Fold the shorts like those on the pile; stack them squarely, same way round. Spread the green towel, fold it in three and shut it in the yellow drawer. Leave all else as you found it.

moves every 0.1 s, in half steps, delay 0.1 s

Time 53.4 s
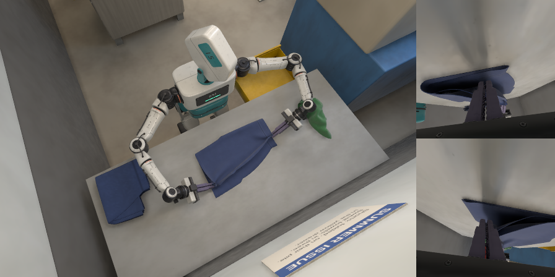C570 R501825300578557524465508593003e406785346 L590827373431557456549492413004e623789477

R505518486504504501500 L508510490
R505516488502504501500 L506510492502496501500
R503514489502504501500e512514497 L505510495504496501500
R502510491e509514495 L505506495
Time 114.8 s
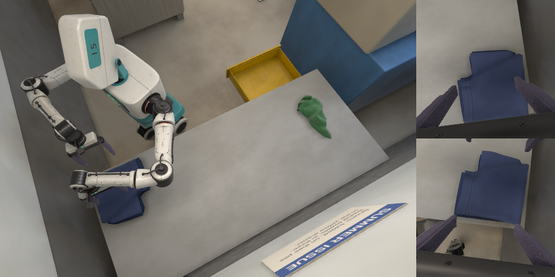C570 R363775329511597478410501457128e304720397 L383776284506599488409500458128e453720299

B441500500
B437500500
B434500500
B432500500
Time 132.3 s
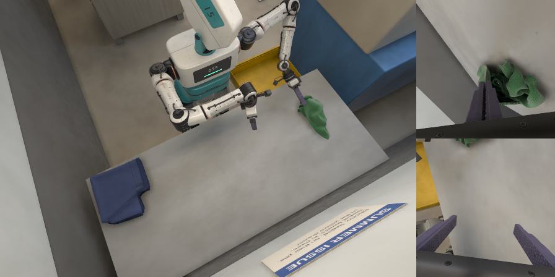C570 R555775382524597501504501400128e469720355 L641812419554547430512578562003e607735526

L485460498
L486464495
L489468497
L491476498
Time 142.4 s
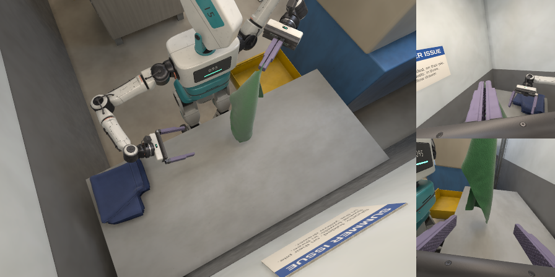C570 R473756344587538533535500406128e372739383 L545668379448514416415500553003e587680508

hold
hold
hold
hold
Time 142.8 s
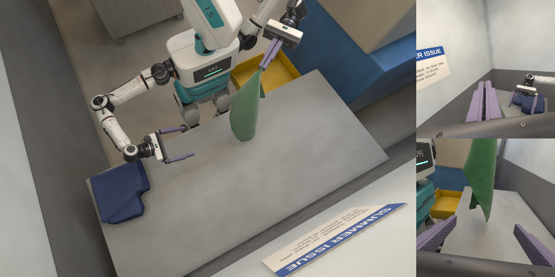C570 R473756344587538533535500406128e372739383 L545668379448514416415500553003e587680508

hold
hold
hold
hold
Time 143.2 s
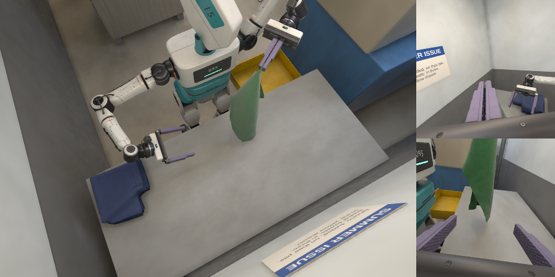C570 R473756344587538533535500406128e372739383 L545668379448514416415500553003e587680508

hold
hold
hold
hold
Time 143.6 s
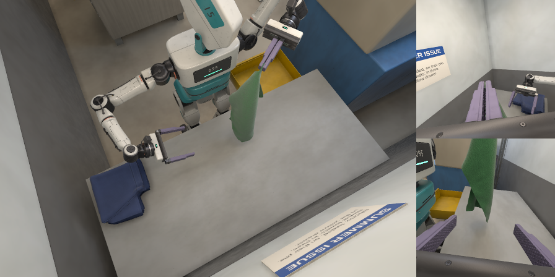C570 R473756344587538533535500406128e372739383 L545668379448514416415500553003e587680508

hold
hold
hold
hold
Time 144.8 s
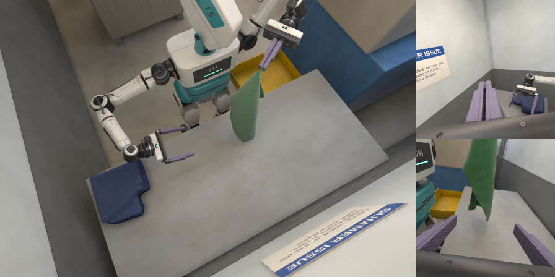C570 R473756344587538533535500406128e372739383 L545668379448514416415500553003e587680508

hold
hold
hold
hold
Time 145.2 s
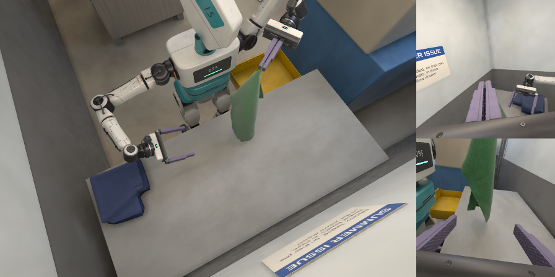C570 R473756344587538533535500406128e372739383 L545668379448514416415500553003e587680508

hold
hold
hold
hold
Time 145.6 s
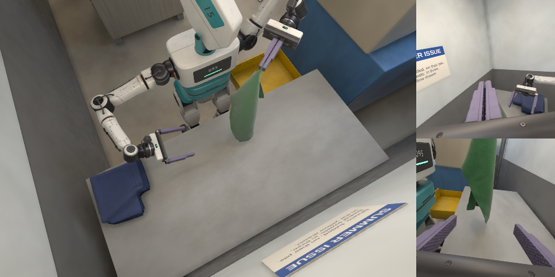C570 R473756344587538533535500406128e372739383 L545668379448514416415500553003e587680508

hold
hold
hold
hold
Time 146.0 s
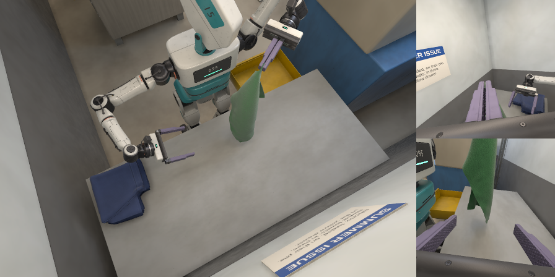C570 R473756344587538533535500406128e372739383 L545668379448514416415500553003e587680508

hold
hold
hold
hold
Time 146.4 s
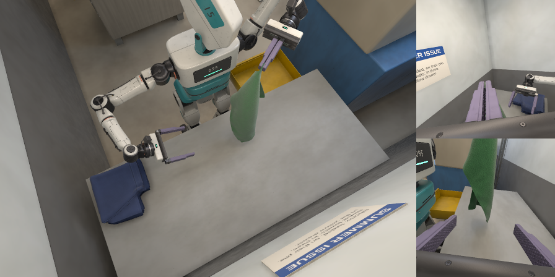C570 R473756344587538533535500406128e372739383 L545668379448514416415500553003e587680508

hold
hold
hold
hold
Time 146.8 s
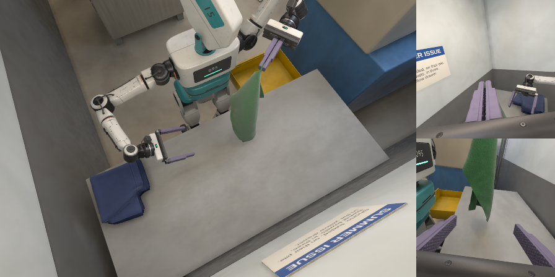C570 R473756344587538533535500406128e372739383 L545668379448514416415500553003e587680508

hold
hold
hold
hold
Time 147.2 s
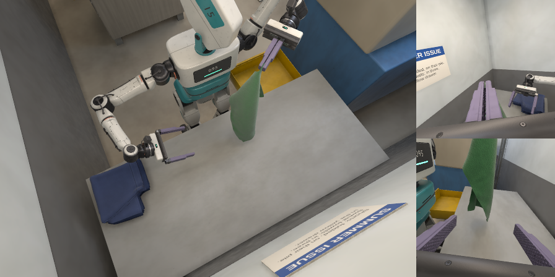C570 R473756344587538533535500406128e372739383 L545668379448514416415500553003e587680508

hold
hold
hold
hold
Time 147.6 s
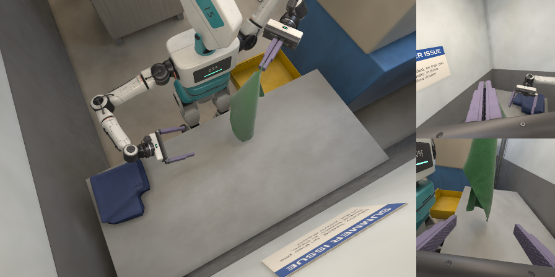C570 R473756344587538533535500406128e372739383 L545668379448514416415500553003e587680508

hold
hold
hold
hold
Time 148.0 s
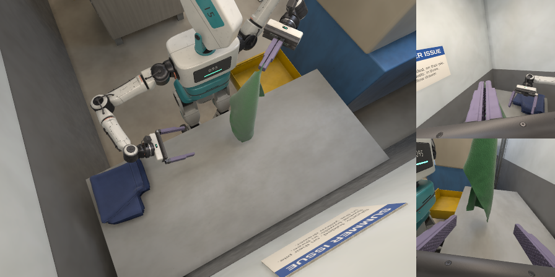C570 R473756344587538533535500406128e372739383 L545668379448514416415500553003e587680508

hold
hold
hold
hold
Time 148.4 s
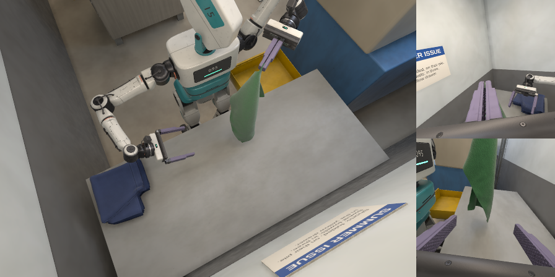C570 R473756344587538533535500406128e372739383 L545668379448514416415500553003e587680508

hold
hold
hold
hold
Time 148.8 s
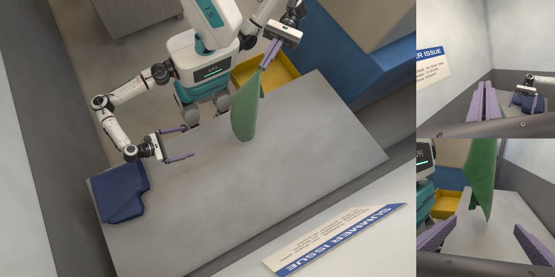C570 R473756344587538533535500406128e372739383 L545668379448514416415500553003e587680508

hold
hold
hold
hold
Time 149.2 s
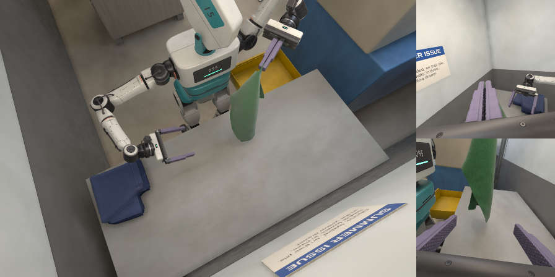C570 R473756344587538533535500406128e372739383 L545668379448514416415500553003e587680508

hold
hold
hold
hold
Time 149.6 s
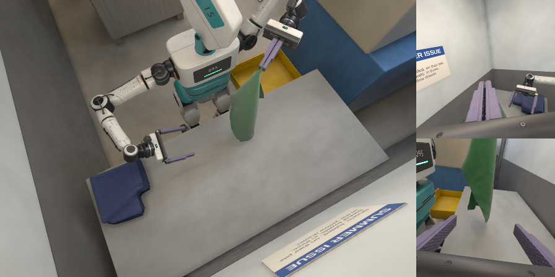C570 R473756344587538533535500406128e372739383 L545668379448514416415500553003e587680508

hold
hold
hold
hold
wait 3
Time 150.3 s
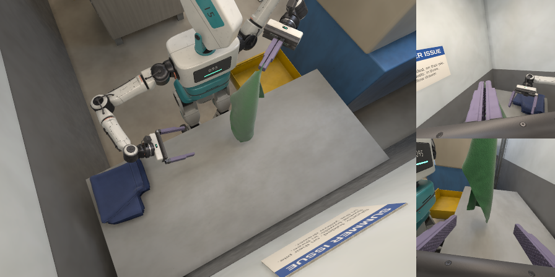C570 R473756344587538533535500406128e372739383 L545668379448514416415500553003e587680508

hold
hold
hold
hold
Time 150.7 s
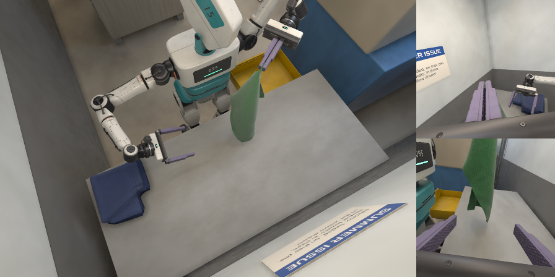C570 R473756344587538533535500406128e372739383 L545668379448514416415500553003e587680508

hold
hold
hold
hold
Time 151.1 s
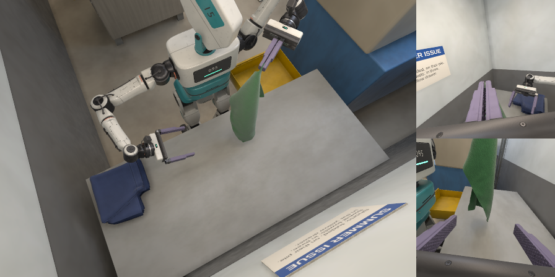C570 R473756344587538533535500406128e372739383 L545668379448514416415500553003e587680508

hold
R502500499
R508500500500502500500 L506500498498498501500
R518498497500504500494 L513500494496494501500
R528498497499508498500 L521500492495490503500
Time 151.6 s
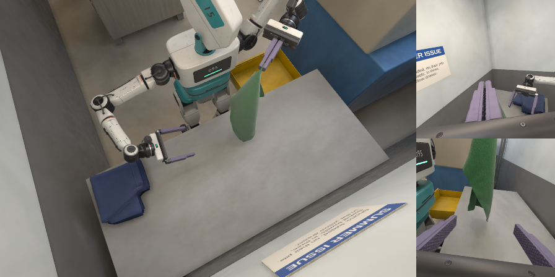C570 R474756344587537532535500406128e372739383 L545668379448513415415500552003e587680508

R538496496501510498488 L527500491493486504500
R546496494501512498500 L532502489492482502500
R552496492501512498494 L538502486490480503500
R554496494499514496500 L540502485489480505500
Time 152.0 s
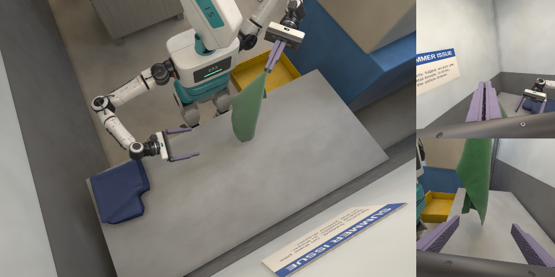C570 R481756343589536528529500404116e373740382 L550668377455508411411501545003e587681510

R556496491499514496494 L540500485489478505500
R556496491501514498500 L540500487490478503500
R554496492501516498495 L538502486490478503500
R554496492499516498500 L540502485488478503500
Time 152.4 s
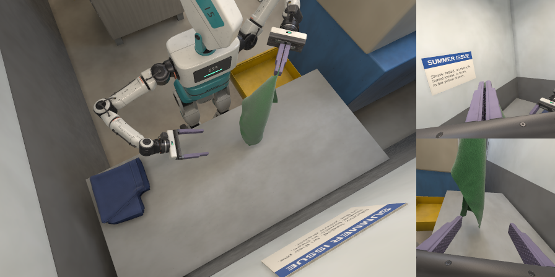C570 R494755341592534517518500402104e376741378 L560669374471499404404501529003e588682512

R554494492499514496494 L540502487488478503500
R554494492501514496500 L541502489490480503500
R552496494501514498496 L538502488490480503500
R549496497499514498500 L539502490492478502500
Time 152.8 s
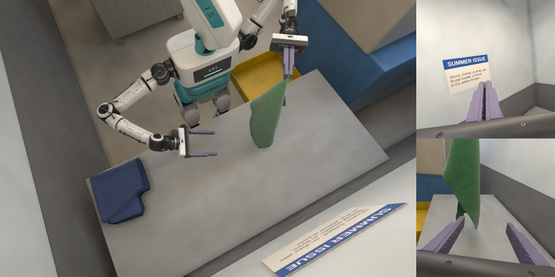C570 R506754339594532507507500400093e379743374 L568669371486491401401501514003e589683512

R544496503499512496500e514496484 L537502492495478503500
R536496511499510496500e513488486 L534500495497478503500
R531496516499510498495e511490489 L531502494501476502500
R530496519499510498500 L534502495502476501500e455470495
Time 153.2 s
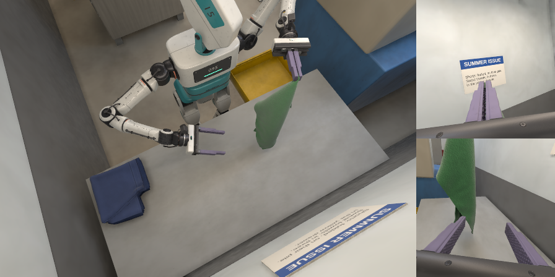C570 R516753340595530499499500400089e383742370 L576670369502487401400499498003e587681510

R530496519499510496500 L532500496502476501500e465476493
R532496518499510496500 L532502497502476501500e470478489
R532496518501510498496 L534502495502476501500e477480485
R530496519501508498500 L532502496502476501500e493486481
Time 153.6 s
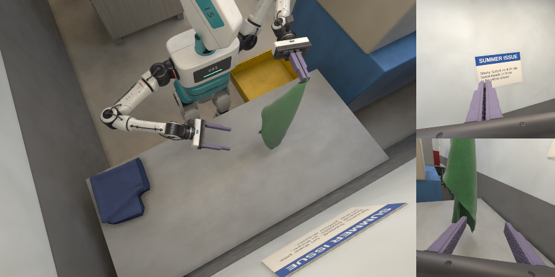C570 R523752344596528491491499400084e385740367 L583670368520489403402498480003e579675509

R530498519499508498500 L532504497502476501500e504492478
R532496518499510498500 L532502497502476501500e508494477
R532496518499510498496 L532502497502478501500e510494475
R529496517499510496500 L532502497502478501500e511494472
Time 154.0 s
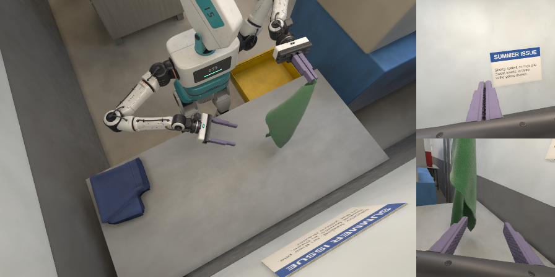C570 R530752348595527485484499401080e391740363 L591671368537491408407498463003e579673504

R529496517499510496500 L532502497502476501500e514494467
R531494516499510498500 L532502497502476501500e513496465
R531494516499510498495 L531502500502476501500e515496463
R530496519499510496500 L531502500500476500500e517498462
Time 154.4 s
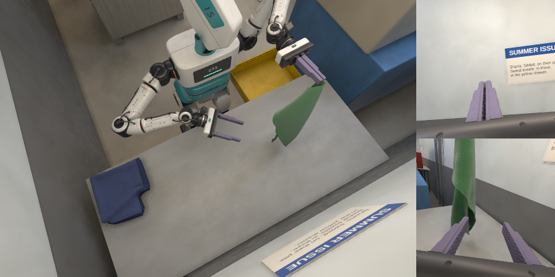C570 R536750352594525478477499403076e399745357 L598672367552494415415498448003e582672497

R530496519499510496500 L531502500500478500500e518500458
R530496519499510498500 L531502498502478501500e517502456
R531494516499510496496 L531502500502476501500e519504454
R531496516499510496500 L531502500502476499500e520506451
